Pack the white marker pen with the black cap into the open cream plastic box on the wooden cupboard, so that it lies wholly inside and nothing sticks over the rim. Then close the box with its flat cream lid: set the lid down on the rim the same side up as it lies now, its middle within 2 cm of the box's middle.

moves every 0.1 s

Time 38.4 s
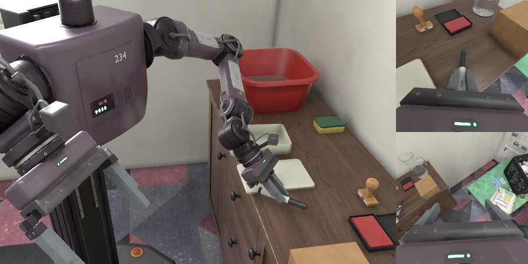C532 R473587334562573473458503409110e358554358 L555669446562569463449500414016e519608552

L496474530
L495485544
L494492550500501501500
L493496552
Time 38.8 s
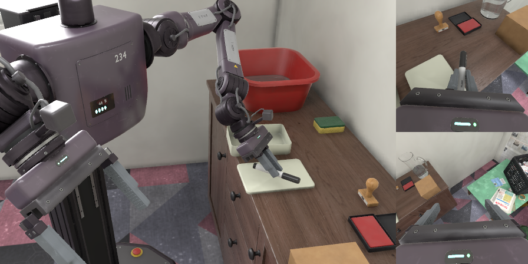C532 R473587334563573473458503409110e358554358 L553663465561570463448500414016e517582562

L493497551
L494497551e486439496
L495497551
L495497552500501500500
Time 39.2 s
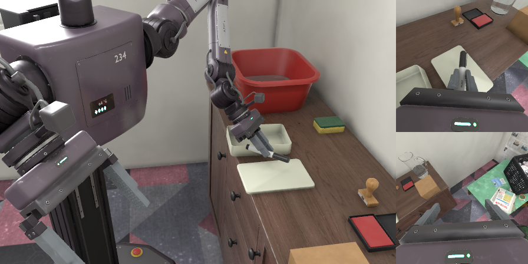C532 R473587334562573473458503409110e358554358 L550662487561570463448500415016e511554560

L494497552
L494497551
L495497550
L495497547
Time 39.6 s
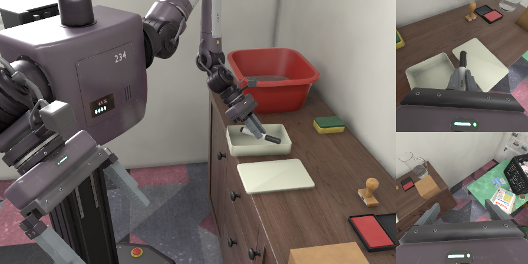C532 R473587334563573473458503409110e358554358 L548661509560570462447500415016e507540555

L495498540
L495499533
L496499527500501500500
L497498521
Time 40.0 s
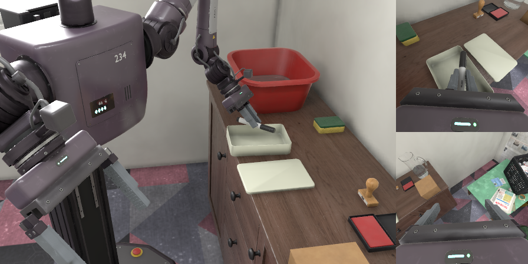C532 R473587334562573473458503409110e358554358 L546660523560570462446500416016e506537554

L498499511
hold
hold
L499499500
L500500500
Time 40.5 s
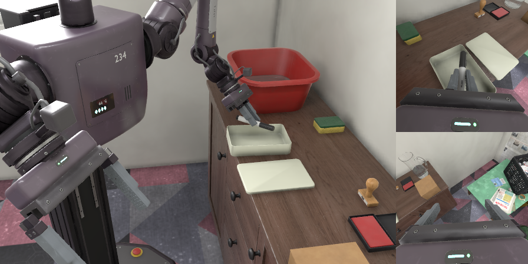C532 R473587334562573473458503409110e358554358 L546660525560570462446500416016e505537553

L502507499501500500500
L503514498
L505520497500500501500
L506523496
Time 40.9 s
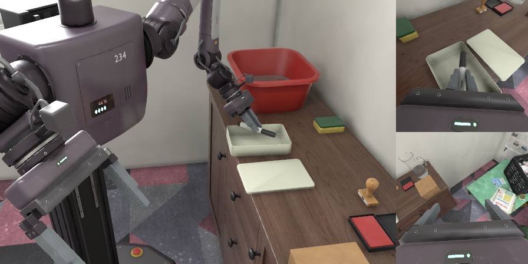C532 R473587334562573473458503409110e358554358 L548668524559571462446500416016e508542556

L504523497501500501500
L502520499
L500517500
L499514500500500500522
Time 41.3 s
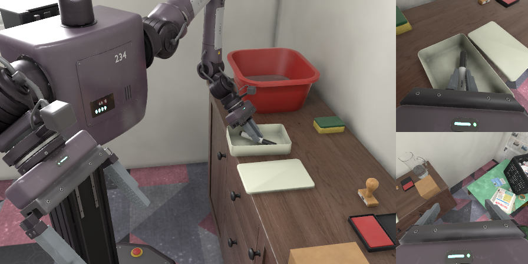C532 R473587334562573473458503409110e358554358 L549676523559572463446500416016e510552560

L499508500
hold
hold
hold
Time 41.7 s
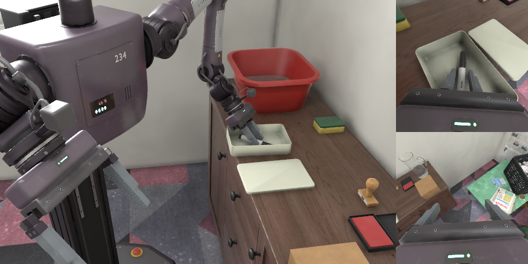C532 R473587334562573473458503409110e358554358 L549678523559572463446500416036e511554560

hold
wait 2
R498498500 L499497500
R498493500e500493500 L499492500e500494500
R499486500e500485500 L499486500e500487501
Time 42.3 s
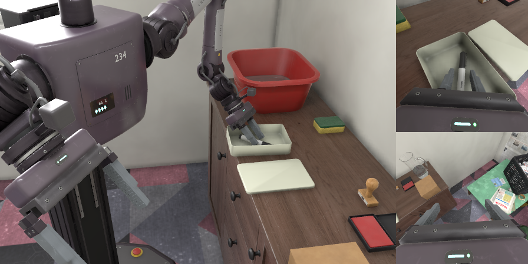C532 R473586334562573473458503409110e358553358 L549676523559572463446500416038e511552560

R499480501e501479500 L499480501e500481501
R499475501e501476501 L499475501e499476499
R499473500e501475502 L499474500e499474498
R498479500e500479501 L499479500e500480499
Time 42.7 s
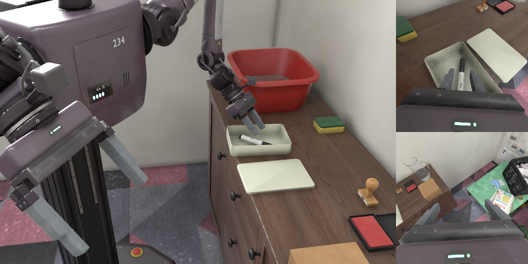C532 R473576334562573473458503409110e358543359 L549666523559572463446500416038e510542560

R498482500e500481500 L499481500e500482501
R499481501e500481499 L500480500e500482501
R499479501e501479500 L499479500e500480500
R499479500e500479500 L499479500e500480500
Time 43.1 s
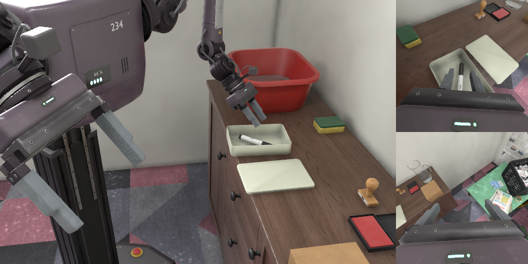C532 R473567334562573473458503409110e358535359 L549657523559572463446500416038e510534560

R498480500e500479500 L499480500e500481500
R498481500e500480500 L499480501e501482500
R499480501e501480500 L499479501e500481500
R499481501e501481499 L499481500e500482501
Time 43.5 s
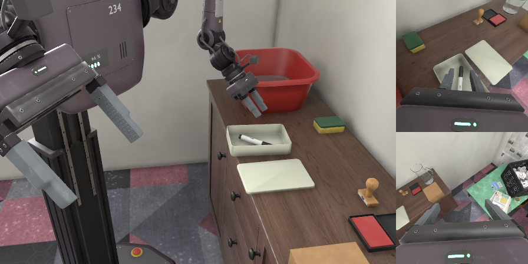C532 R473558334563573473458503409110e358526359 L549648523559572463446500416038e510525560

R498486500e500484498 L499487500e502488502
R498493500 L499493500
L499498500
hold
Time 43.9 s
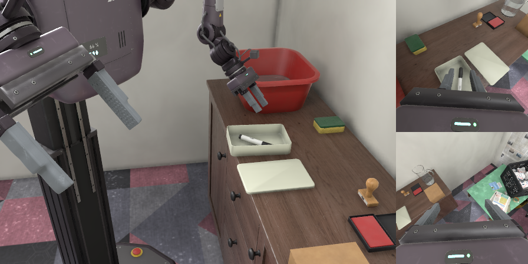C532 R473555334562573473458503409110e358522358 L549645523559572463446500416038e511522560

hold
hold
L502502493500496500504
L506505486500492499510
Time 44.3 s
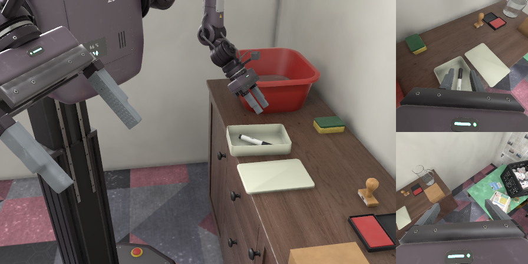C532 R473555334562573473458503409110e358522358 L550646521560572465450500413038e511522561

L510508479500489499500
L513511475500487499519
L514513470500485499500
L515514466499483499513
